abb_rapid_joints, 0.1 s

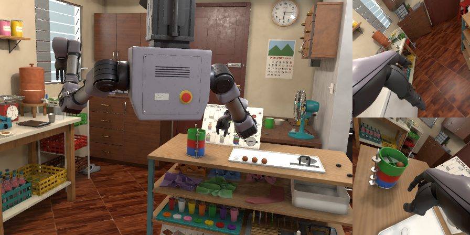R joints 26 36 84 52 -76 -21, 582 -464 933, 1 6 -100, 94 33 3, 20, tips 15 22 125, 23 70 126, 5 43 74, -11 40 66, -27 37 59. L joints 57 26 95 27 -115 3, 592 425 1214, 0 0 -100, -100 0 0, 96, tips 15 12 123, 26 -105 124, 5 -106 125, -16 -106 122, -40 -102 103. Torso joints 789. Base. Camera -1181 236 1357, 96 -22 -18, -22 -97 4
T_ROB_R: MoveAbsJ [26.1,36.2,83.6,51.9,-76.1,-21.4], vmax, fine, tool0;
T_ROB_R: g_MoveTo 19.9;
T_ROB_R: Set_thumb [14.6,22.1,124.5];
T_ROB_R: Set_index [22.6,70.4,125.6];
T_ROB_R: Set_middle [5.0,43.4,74.0];
T_ROB_R: Set_ring [-11.3,40.1,65.9];
T_ROB_R: Set_little [-27.0,37.4,59.2];
T_ROB_L: MoveAbsJ [57.0,26.5,95.2,27.5,-114.6,2.6], vmax, fine, tool0;
T_ROB_L: g_MoveTo 96.0;
T_ROB_L: Set_thumb [15.0,12.0,123.1];
T_ROB_L: Set_index [25.9,-105.4,124.4];
T_ROB_L: Set_middle [5.0,-106.2,125.3];
T_ROB_L: Set_ring [-16.1,-106.3,121.7];
T_ROB_L: Set_little [-39.7,-102.0,103.2];
Set_torso [788.7];
Set_base [0.0,0.0,0.0];

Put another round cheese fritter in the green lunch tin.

T_ROB_R: MoveAbsJ [22.8,42.4,79.6,61.0,-73.2,-22.7], vmax, fine, tool0;
T_ROB_R: g_MoveTo 20.1;
T_ROB_R: Set_thumb [14.7,21.9,124.5];
T_ROB_R: Set_index [22.2,70.5,125.6];
T_ROB_R: Set_middle [5.0,43.5,73.4];
T_ROB_R: Set_ring [-11.4,40.2,65.3];
T_ROB_R: Set_little [-27.0,37.4,59.3];
T_ROB_L: MoveAbsJ [56.9,26.4,95.2,27.4,-114.6,2.6], vmax, fine, tool0;
Set_base [0.0,-0.2,0.0];
